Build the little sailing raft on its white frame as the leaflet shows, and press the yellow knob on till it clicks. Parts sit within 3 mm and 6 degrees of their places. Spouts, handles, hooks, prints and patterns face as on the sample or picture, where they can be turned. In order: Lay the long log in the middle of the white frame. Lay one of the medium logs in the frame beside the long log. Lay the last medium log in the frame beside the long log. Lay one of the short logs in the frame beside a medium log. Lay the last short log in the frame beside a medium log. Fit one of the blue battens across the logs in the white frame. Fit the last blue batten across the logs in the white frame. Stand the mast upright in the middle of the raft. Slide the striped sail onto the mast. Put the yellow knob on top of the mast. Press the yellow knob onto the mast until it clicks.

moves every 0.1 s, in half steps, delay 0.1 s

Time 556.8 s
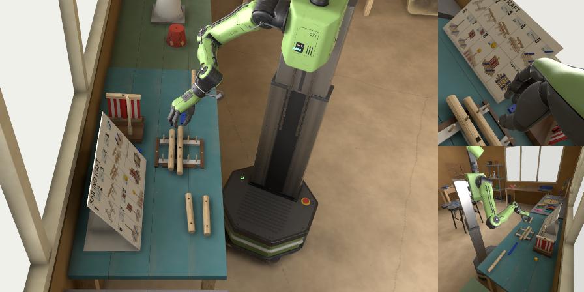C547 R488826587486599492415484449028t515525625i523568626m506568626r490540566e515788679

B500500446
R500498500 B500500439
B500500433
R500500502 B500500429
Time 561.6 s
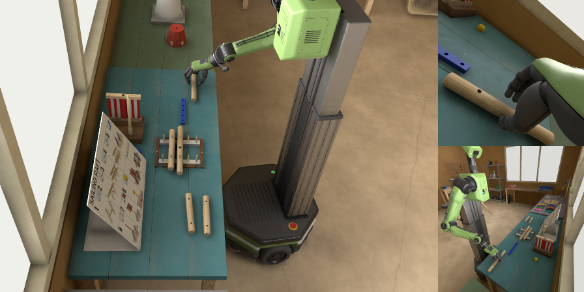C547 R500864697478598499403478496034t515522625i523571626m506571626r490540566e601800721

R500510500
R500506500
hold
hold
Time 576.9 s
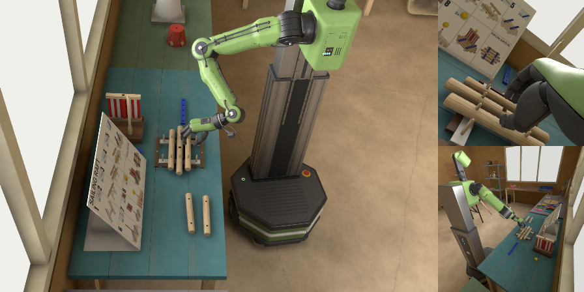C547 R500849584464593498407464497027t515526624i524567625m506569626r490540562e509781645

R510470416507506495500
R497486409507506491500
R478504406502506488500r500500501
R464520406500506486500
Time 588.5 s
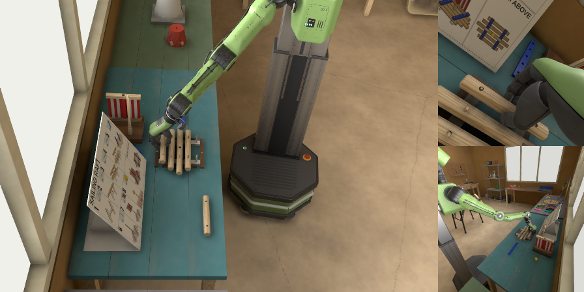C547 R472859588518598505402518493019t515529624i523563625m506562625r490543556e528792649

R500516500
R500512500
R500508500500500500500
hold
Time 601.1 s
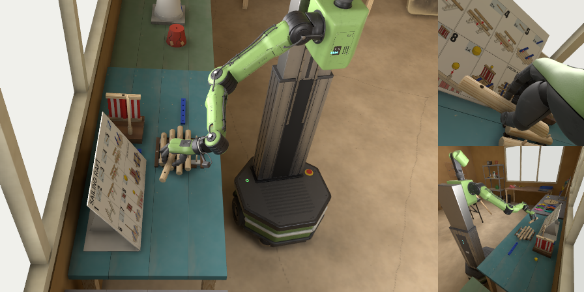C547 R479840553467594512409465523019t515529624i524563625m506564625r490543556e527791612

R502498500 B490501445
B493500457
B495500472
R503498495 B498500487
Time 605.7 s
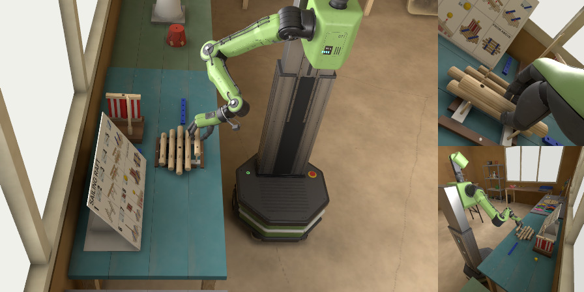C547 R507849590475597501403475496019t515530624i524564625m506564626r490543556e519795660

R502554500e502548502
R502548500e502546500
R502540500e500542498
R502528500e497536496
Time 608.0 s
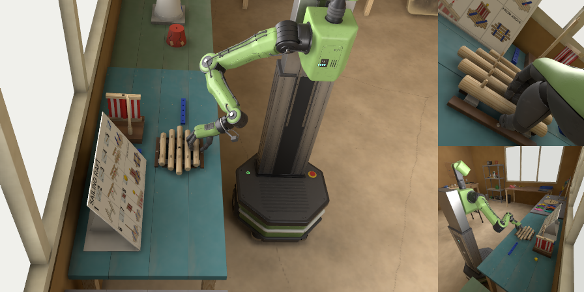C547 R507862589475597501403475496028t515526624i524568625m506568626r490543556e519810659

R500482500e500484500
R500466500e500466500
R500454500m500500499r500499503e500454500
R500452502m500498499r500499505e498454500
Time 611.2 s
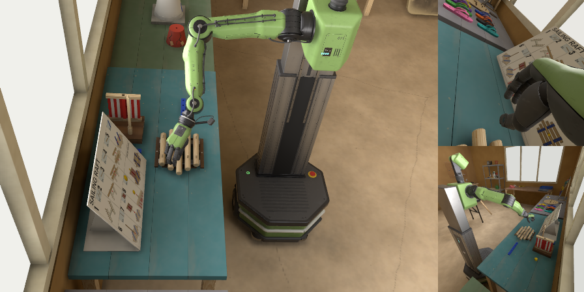C547 R484845556485597480459476412026t515526625i524567625m506568625r490540567e503757643

R410522551518472510500
R413512557518472510500
R416504563515472508500
R421496568515472508500
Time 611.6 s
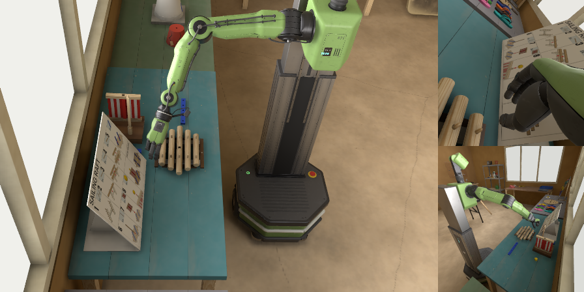C547 R465849568481598489481486403026t515526625i524567625m506568625r490540567e503757644

R429488571513472508500
R439482567513474508500
R457482553509482505500
R475486534507488503500
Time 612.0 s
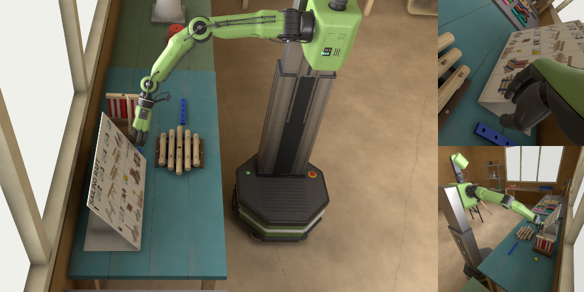C547 R449846584478597494503495400026t515526625i524567625m506568625r490540567e503758645

R488494518
hold
R500498500
hold
hold
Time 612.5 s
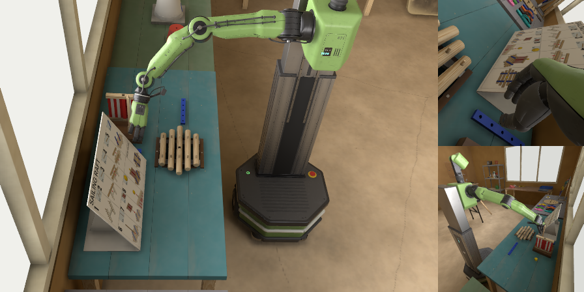C547 R447845586477597496505497400026t515526625i524567625m506568625r490540567e503757645

R502508500e500508500
R502524500e500524500
R500536500e500536500
R498536498e500538500
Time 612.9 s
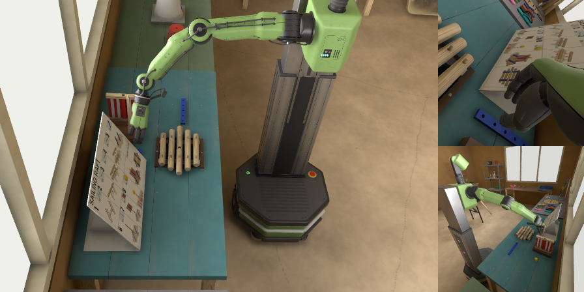C547 R447849586477597496505497400026t515526625i524567625m506568625r490540567e503760645

R500524498e500526498
hold
hold
R500498502
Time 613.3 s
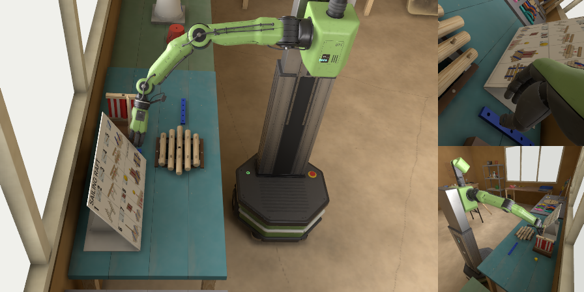C547 R447853586477597496505497400026t515526625i524567625m506568625r490540567e503765645

hold
R498502502500498500500
R501500504
R500500502
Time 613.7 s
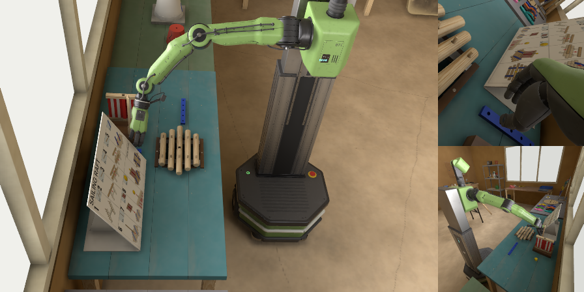C547 R447853586477597495506497400026t515526625i524567625m506568625r490540567e503765645

hold
hold
hold
hold
R500508502e500510502
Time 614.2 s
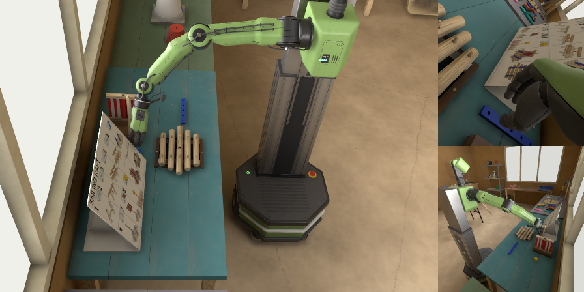C547 R447853586477597495506497400026t515526625i524567625m506568625r490540567e503765645

R502526500e500526502
R500542500e500540502
R498550498e500546502
R498548498e500546502
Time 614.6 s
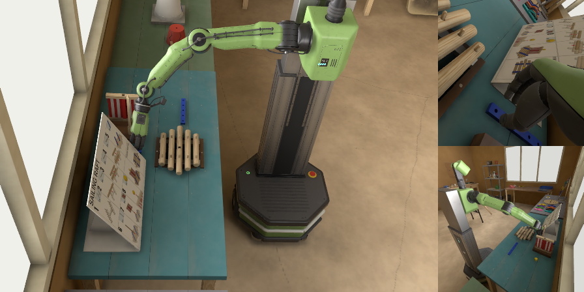C547 R447861587476597495506496400026t515526625i524567625m507567625r490540567e503773646

R500540498e500542498
R500526498e500526498
R500508500m500500501
hold
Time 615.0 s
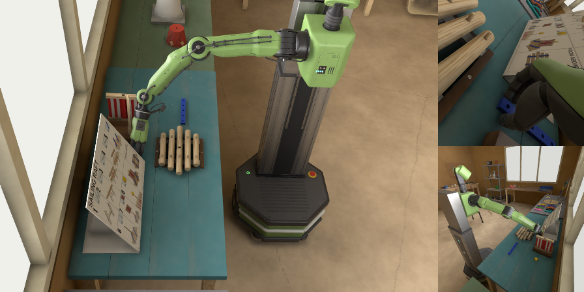C547 R447867586477597495506496400026t515526625i524567625m506567625r490540567e503779646

hold
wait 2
Rt500506500i500496501m500494500
hold
Rt500505500i500495500m500494499
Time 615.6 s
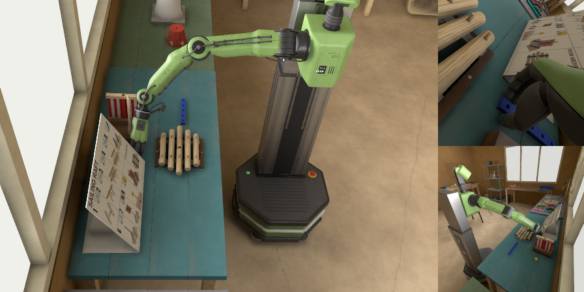C547 R447867586477597495506497400021t515529625i524566626m506564626r490540567e503779645

Rt500500499i500492499m500498499
Ri500493499
Rt500506499i500498499m500497499r500500499
Rt501512498i499498499m500495499r500500497
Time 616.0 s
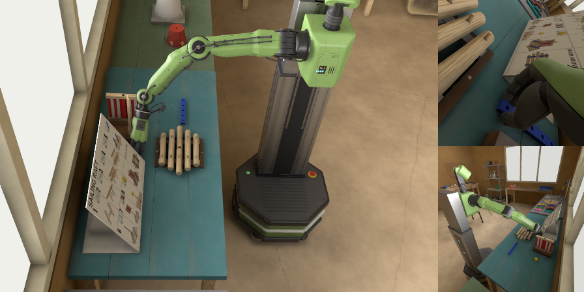C547 R447867586477597495506497400018t515528624i524561626m507562625r490540567e503779645

Rt502515496i499497498m499495498
Rr500500497
Ri499495498m499494497r500500497
Rt501511497i499494498r500500497
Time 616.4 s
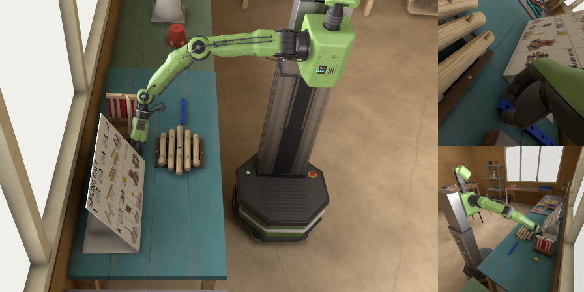C547 R447867586477597495506497400016t515532624i524562625m506562625r490540563e503779646

Rr500500497
hold
R500498500m500494498r500501497
R500490500e500490500
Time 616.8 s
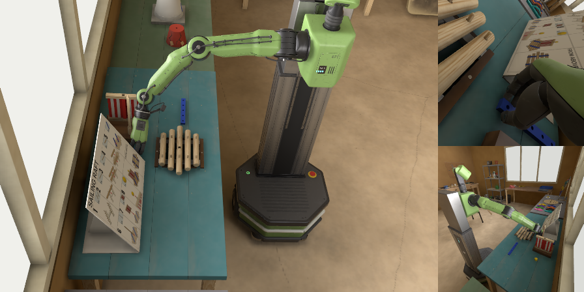C547 R447867586477597495506497400016t515531624i524562625m506561625r490541559e503779646

R502478500e500478500
R502466500r500501498e500466502
R502458500e500460500
R502448500e500454498
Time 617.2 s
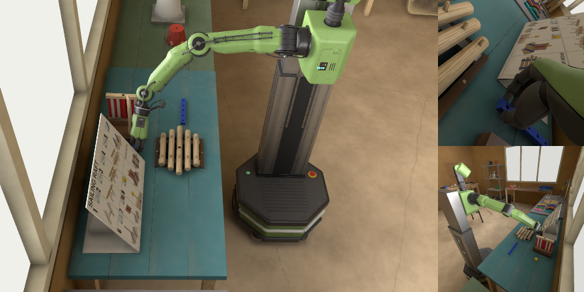C547 R447861586477597495506497400014t515532624i524562625m506560625r490542557e503775645

R502444500e499452496
R502450502e500454498
R503452504e500456500
R503454504e500456500
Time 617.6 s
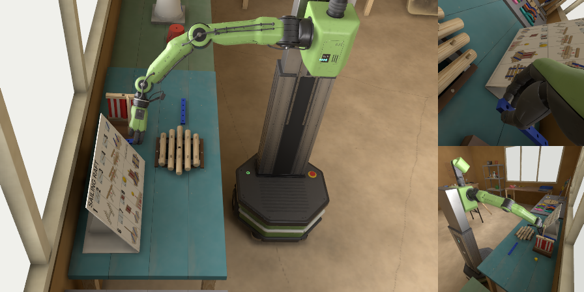C547 R446850586478597495506497400014t515532624i524562625m506560625r490542556e503765645

R504452501e500456500
R504454501e500456500
R504452501e500456498
R504454501e500456500
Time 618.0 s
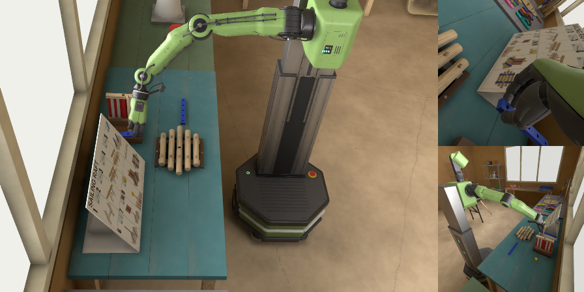C547 R446840586478597496506497400014t515532624i524562625m506560625r490542556e503755645

R502452502e500456500
R502452502e500456500
R502452502e500456500
R504452501e500456500
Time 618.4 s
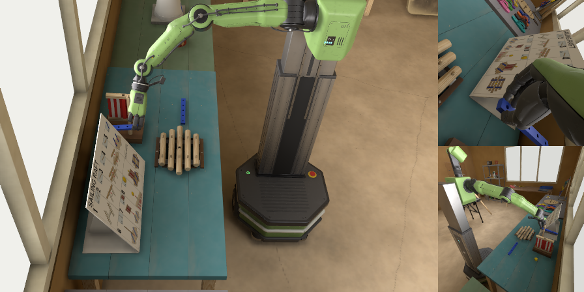C547 R446829586478597496506497400014t515532624i524562625m506560625r490542556e503742645

R504454501e500456500
R504460501e500458502
R502472502e501468504
R502484500e501482504
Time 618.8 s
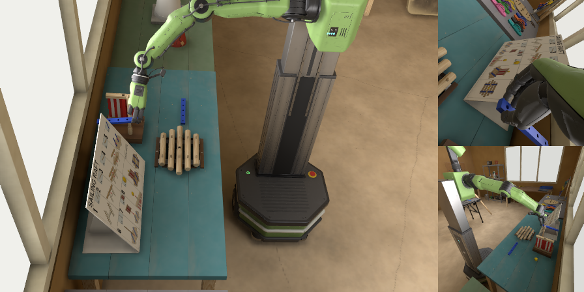C547 R447821586477597496506497400014t515532624i524562625m506560625r490542556e503735645

R500494500
hold
hold
hold
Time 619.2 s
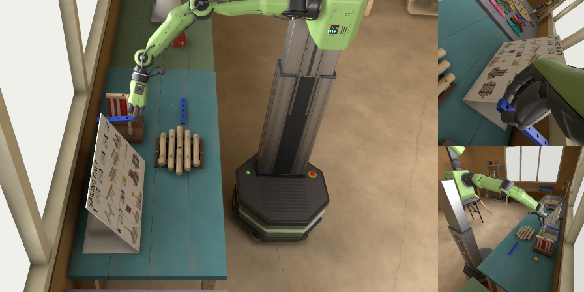C547 R447820586477597495506497400014t515532624i524562625m506560625r490542556e503733646

hold
R510512499
R522528499498502502500
R540548498499502504500
R560564497497502505500
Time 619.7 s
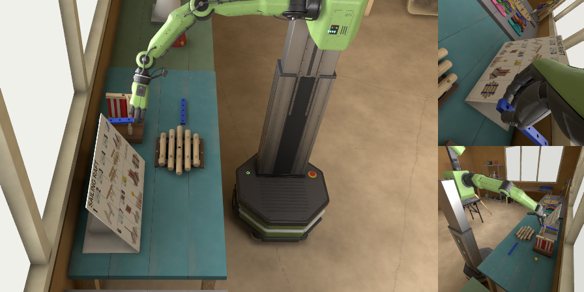C547 R449823586476597495505496400014t515532624i524562625m506560625r490542556e503734647

R576570493497504505500
R586566492499504504500
R593558489499502504500
R599548488499502504500
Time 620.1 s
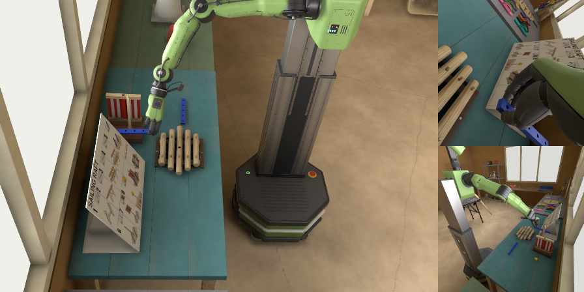C547 R464838585473596494503495400014t515532624i524562625m506560625r490542556e504741654

R603538487501502504500
R605528489501502504500
R603518487501502504500
R596508490500502502500
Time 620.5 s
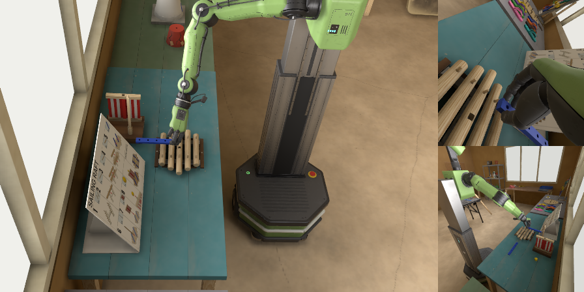C547 R489847582469595494501494400014t515532624i524562625m506560625r490542556e509752662

R574502491
R546498495500500500500
R522498499
hold
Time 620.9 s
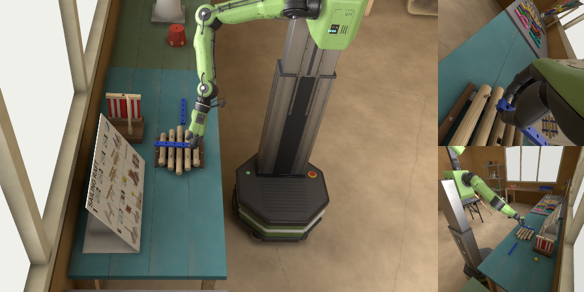C547 R503847581468595495500494400014t515532624i524562625m506560625r490542556e511756664

hold
R500500500
B500500501
B500500508
B500500518
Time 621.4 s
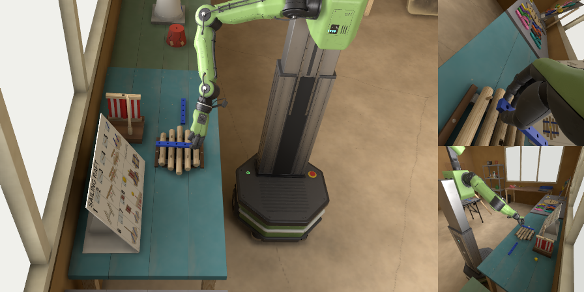C547 R503847581468595495501494400014t515532624i524562625m506560625r490542556e511756665

B500500522
B500500514
R500498500500502502500
hold
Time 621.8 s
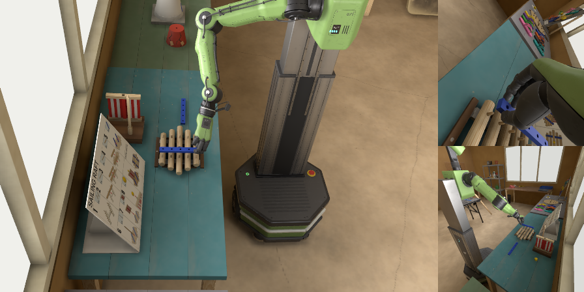C547 R508847574468595493506494400014t515532624i524562625m506560625r490542556e511756659

R500500502500500500500
hold
hold
hold
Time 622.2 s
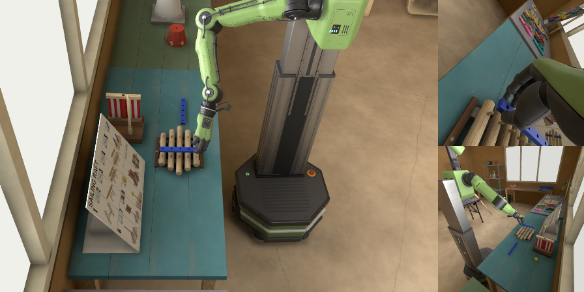C547 R508847575468594493505495400014t515532624i524562625m506560625r490542556e512756659

hold
R505500495498498500500
R512498486496496499500
R519498479494494499500
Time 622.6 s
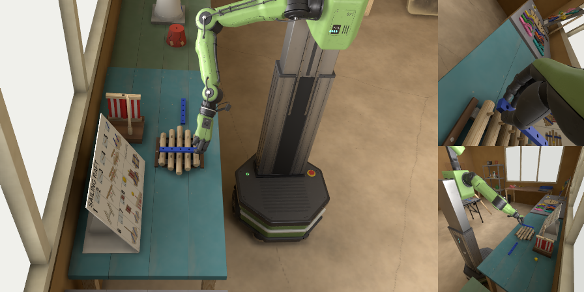C547 R508847575468594493505494400014t515532624i524562625m506560625r490542556e512757659

R523498475492492499500
R521498477492492499500
R514498482494494501500
R509500491
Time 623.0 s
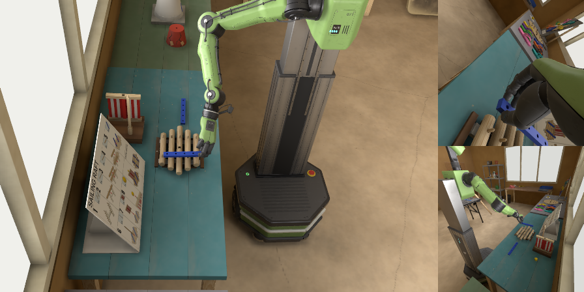C547 R512847570469594486510489401014t515532624i524562625m506560625r490542556e514762660

hold
hold
hold
B500500496
B500500485
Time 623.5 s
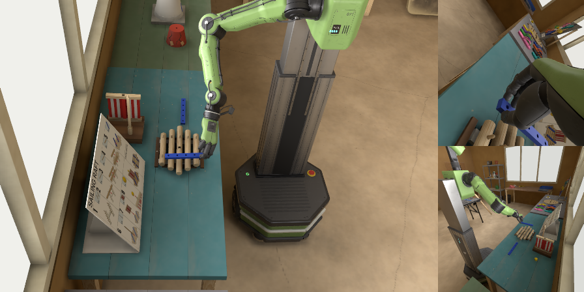C547 R513847568469594485512488401014t515532624i524562625m506560625r490542556e515763660

B500500474
B500500474
hold
hold
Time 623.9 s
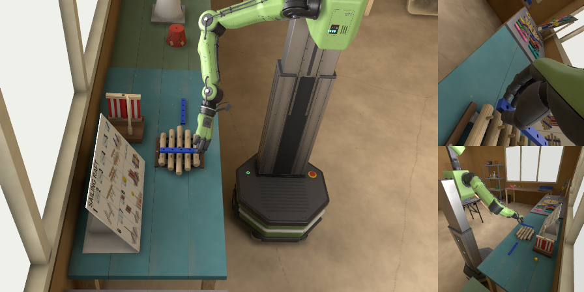C547 R508847575468594486506488401014t515532624i524562625m506560625r490542556e515763667

Rt500511497i498493498r499501500
hold
hold
hold
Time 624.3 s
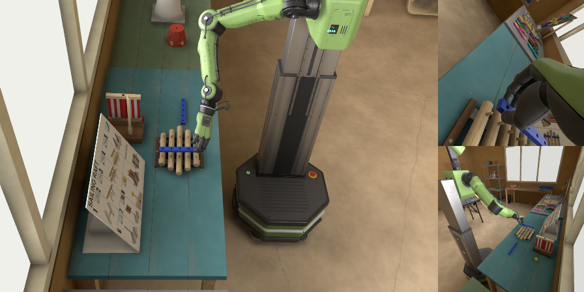C547 R507847576468594487505488401014t514532624i523562625m506560625r489543556e515763667

R509500491498498502500
R517502479494496503500
R521502475494496503500
R519500479494496503500
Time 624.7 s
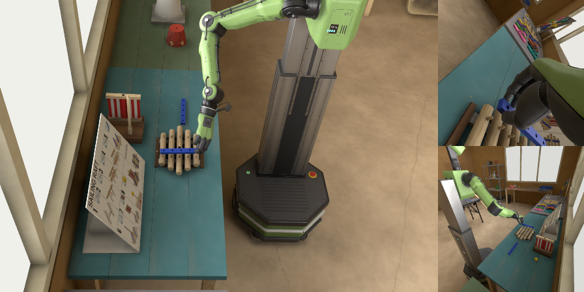C547 R510847573467593484507485401014t514532624i523562625m506560625r489543556e518768667

R512500486
R505500495498498500500
hold
hold
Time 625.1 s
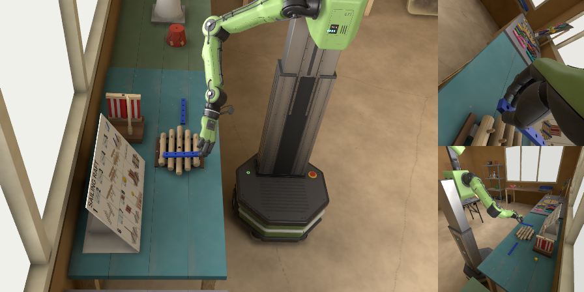C547 R512847570467592481509483402014t514532624i523562625m506560625r489543556e519770667

B500500499
B500500492
Rt502510497 B500500482
B500500478
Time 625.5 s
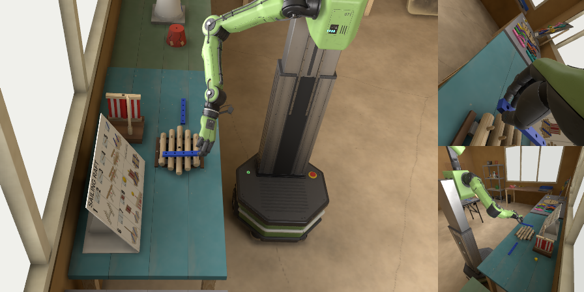C547 R511847572467592482508483402014t514532624i523562625m506560625r489543556e519770668

B500500487
hold
hold
R502504498 B500500500
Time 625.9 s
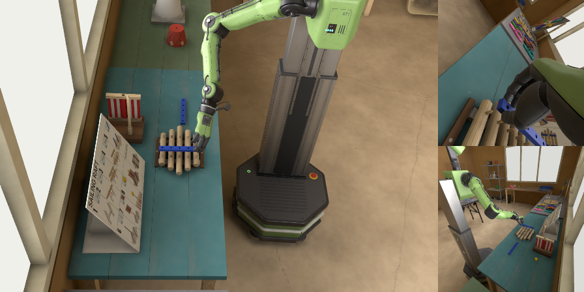C547 R507847576466592483505483402014t514532624i523562625m506560625r489543556e519770672

R502508498
R502516498498498500500
R502520498
R502516498498500502500
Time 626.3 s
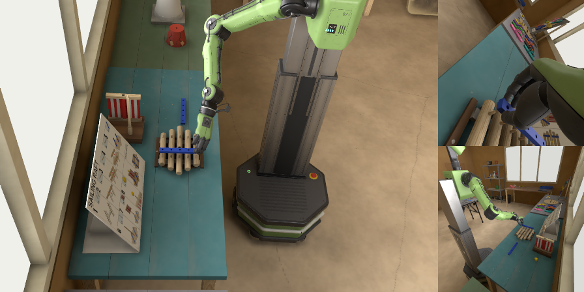C547 R507850576466592481506482402014t514532624i523562625m506560625r489543556e521772672

R502512498
hold
hold
hold
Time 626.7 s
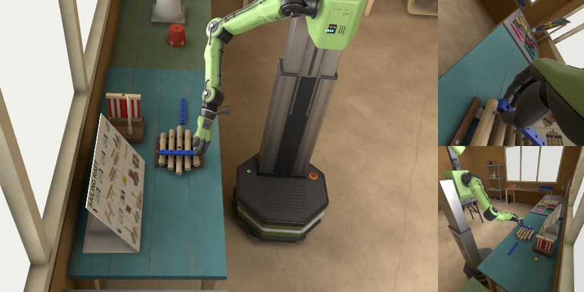C547 R508852576465592481506482402014t514532624i523562625m506560625r489543556e523775672

R500502502
R498504502500498500500
R498508502
R498512502498500500500
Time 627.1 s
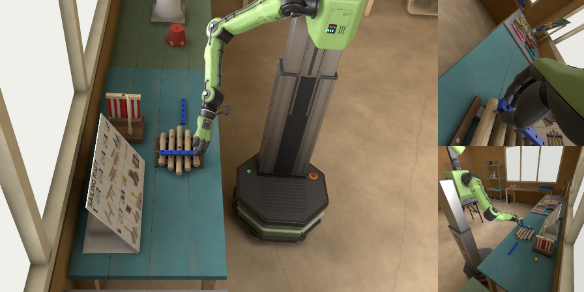C547 R507853576465592481506482402014t514532624i523562625m506560625r489543556e524775672

R500514500498500498500
R502514500
R502512502
R500508502m500495497
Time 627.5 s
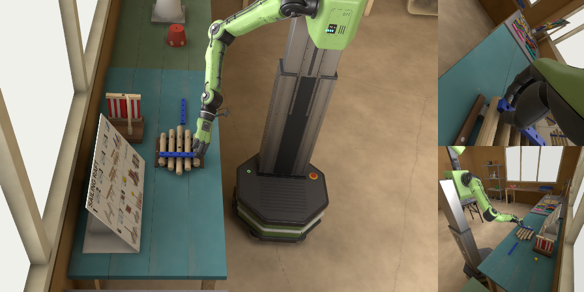C547 R507856576466592480506481402014t514532624i523562625m506560625r489543556e525778672

hold
R500502500
hold
hold
Rt501508498i500495499m500496498
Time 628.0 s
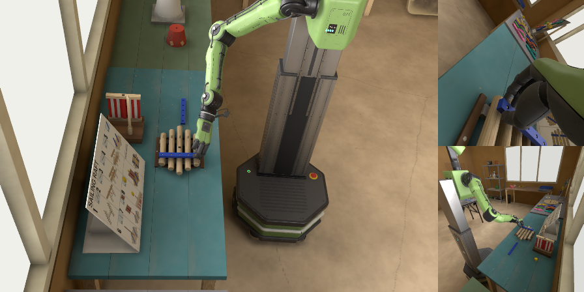C547 R507856576466592480506481402014t514532624i523562625m506560624r489543556e526779672

Rt500503500i500498500m500499500
Rt500499500i500501500m500501500
Rt500498500i499502500m500502500
Rt500497500i499503500m500504500
Rt500496500i500504500m500505500
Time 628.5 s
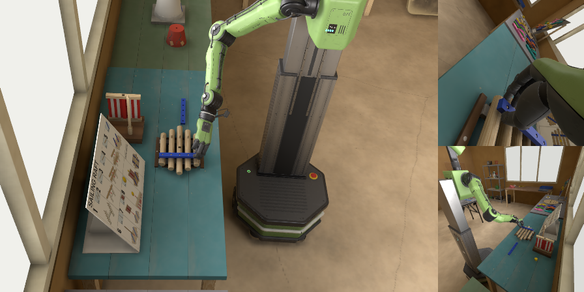C547 R507856576466592480506481402017t514530624i523564626m506561624r489543556e526779672

Rt501494500i501505500m500507501r500498504
Rr500499505
Rr501499505
Rm500502500r501499505
